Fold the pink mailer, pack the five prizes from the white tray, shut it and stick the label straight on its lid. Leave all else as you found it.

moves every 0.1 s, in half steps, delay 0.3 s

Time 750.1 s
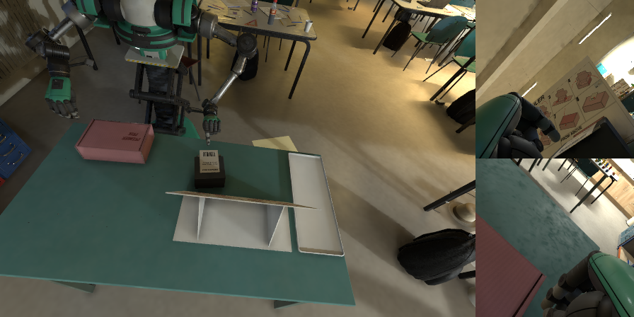C552 R358660411501600491515491402000t514543624i521553626m504551625r488551622l472553609e296640497 L487676407510550414494586550018t515477625i516431626m506457574r490460566l478461560e523618509

Lt500494499i500505499m500500499l500500499
Lt499502501i499496501m500500501r500500501l500500501
hold
R499502502 Lt500503501
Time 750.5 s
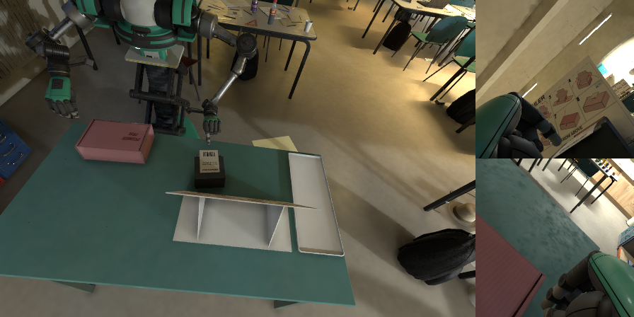C552 R358660411501600491515491402000t514543624i521553626m504551625r488551622l472553609e296640497 L487676407510550414494587550010t515471624i516436625m506457574r490460565l479461559e523618509

hold
hold
hold
L502504477
L505508456
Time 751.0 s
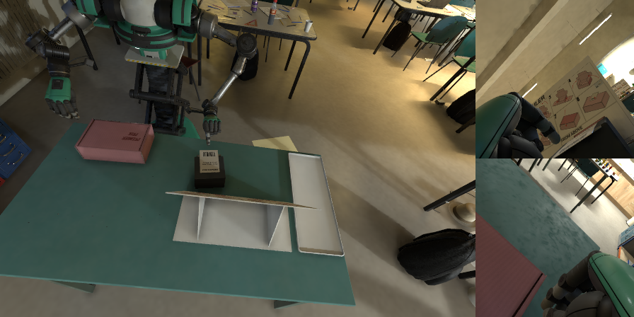C552 R358660411501600491515491402000t514543624i521553626m504551625r488551622l472553609e296640497 L487676407510550414494587550013t515473624i515433626m506457575r490460566l479461560e523618509

L506506455
L504502464
L504500468
R502498501 L503498472
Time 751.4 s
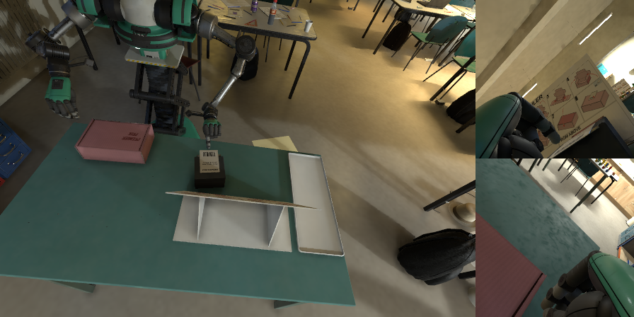C552 R358660411501600491515491402000t514543624i521553626m504551625r488551622l472553609e296640497 L487677401510550414494587550013t515473624i515433626m506457575r490460566l479461560e522620506

L502498484
L501500496
hold
L502500501t500496500i500503500
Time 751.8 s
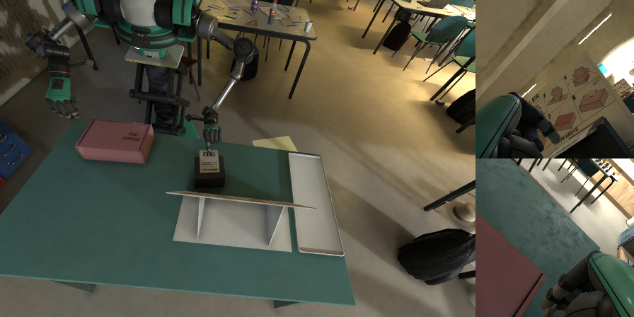C552 R358660411501600491515491402000t514543624i521553626m504551625r488551622l472553609e296640497 L488677395510550414494587550013t515473624i515433626m506457575r490460566l479461560e520621502

Lt500494500i501506500
Lt500494500
Lt500495500i501506500
Lt500495500i500505500
Lt500495500i500506500
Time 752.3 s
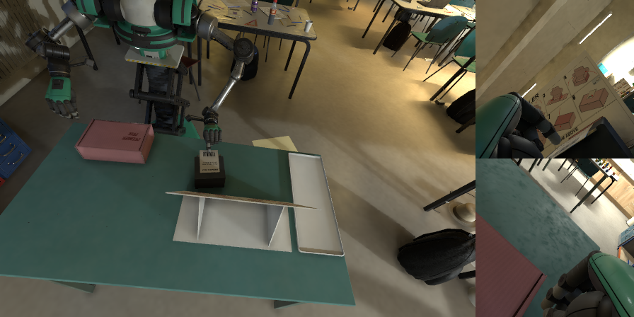C552 R358660411501600491515491402000t514543624i521553626m504551625r488551622l472553609e296640497 L488677394510550414494587550009t515470625i515436626m506457575r490460566l479461560e520622502

Lt499495500i500506500
Lt500495500i501506500
Lt500495500i500501500
Lt500497499i501505499l500500499
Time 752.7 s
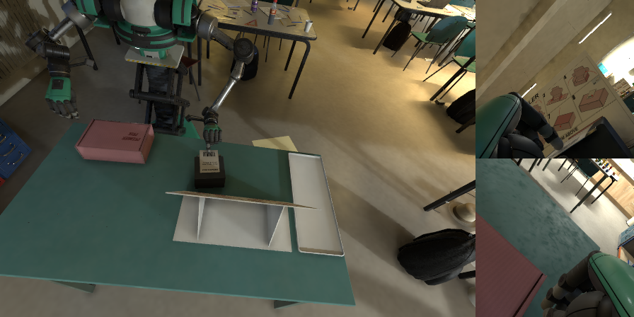C552 R358660411501600491515491402000t514543624i521553626m504551625r488551622l472553609e296640497 L488677394510550414494587550000t515464625i516443626m506457575r490460566l479461560e520622502

Lt501494498i502509497m500500498r500500498l500500498
Lt501492496i502513495m500500497r500500497l501500497
Lm500500497r500500497
Lt500492497i501511496m500500497r500500497l501499497
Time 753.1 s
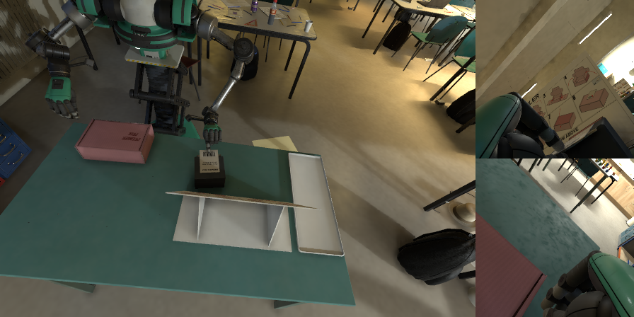C552 R358660411501600491515491402000t514543624i521553626m504551625r488551622l472553609e296640497 L488677395510550414494587550000t515461625i516444627m506457575r490460566l479461560e520622502

Lt500493498m500500497r500500497
L499500502m500500497r500500497l500500498
L498492506m500500497r500500497l500500498
L499482512m500500497l500500498
